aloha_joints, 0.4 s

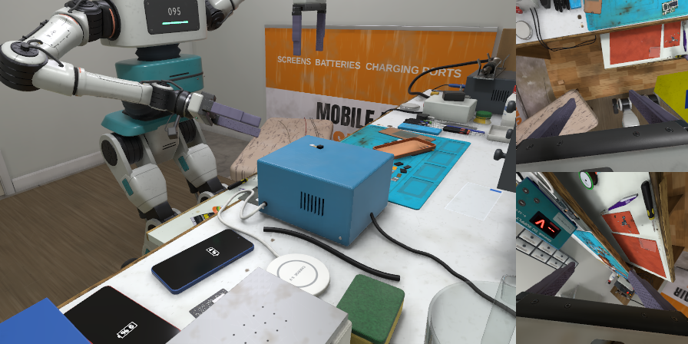R joints 68 55 -103 121 -23 -40 68, 541 -95 163, 82 48 -30, -57 67 -49, 128. L joints -38 130 47 99 120 -86 36, 445 307 309, 0 0 -100, 0 -100 0, 128. Torso joints 298. Camera 1118 -774 449, -58 69 -42, 77 63 -3
[-0.671, 2.270, 0.818, 1.733, 2.094, -1.501, 0.630, 1.00, 1.180, 0.956, -1.790, 2.119, -0.403, -0.703, 1.180, 1.00, 0.298]

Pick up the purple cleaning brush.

[-0.671, 2.270, 0.818, 1.733, 2.095, -1.501, 0.629, 1.00, 1.233, 0.867, -1.929, 2.107, -0.302, -0.959, 1.552, 1.00, 0.298]
